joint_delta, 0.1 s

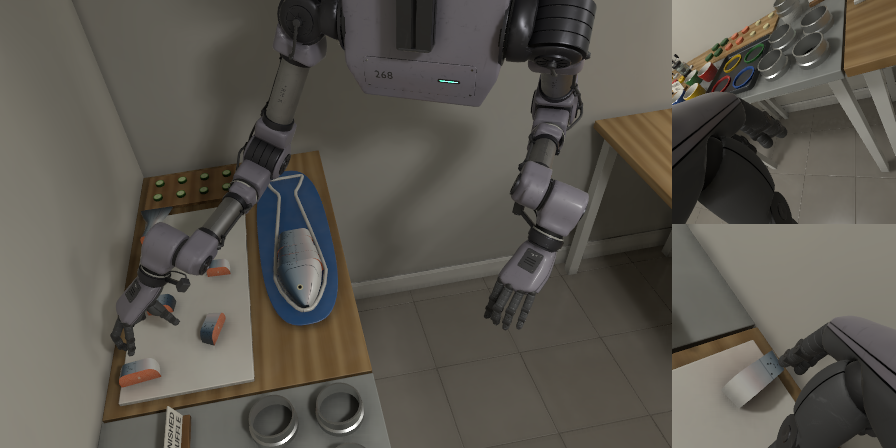R joints 4 21 83 1 -57 37, 494 -470 99, -1 2 -100, 84 -54 -1, 94, tips 15 -9 124, 25 99 126, 5 102 126, -11 40 66, -27 37 60. L joints -45 5 139 18 -60 -26, 219 235 149, 0 0 -100, -90 43 0, 96, tips 15 12 123, 26 -105 124, 5 -106 125, -16 -106 122, -40 -102 103. Torso joints 710. Base. Camera 967 214 1027, -67 -31 -68, -35 93 -8

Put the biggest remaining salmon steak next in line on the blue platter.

R606454363373479636499t500500500i500504499m500500500r500500499l500500500 L500502500502500502500 B500500500
